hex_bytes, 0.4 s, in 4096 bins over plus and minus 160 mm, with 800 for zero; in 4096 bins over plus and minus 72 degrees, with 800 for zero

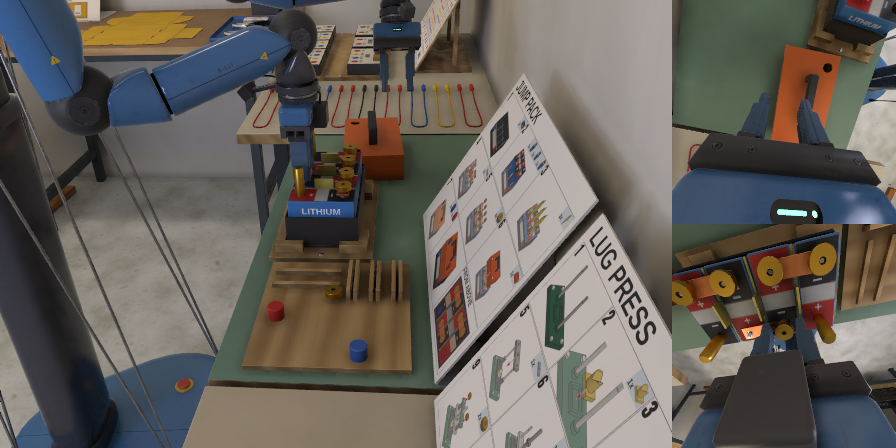R -73 451 954, 1 100 0, -11 0 -99, 33. L 110 410 1247, -1 91 -41, -100 0 3, 40. Base. Camera 570, -2 51 86, 100 4 0

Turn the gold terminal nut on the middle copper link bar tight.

80380280280D7FD2D7A5280080080080080080091B800800800
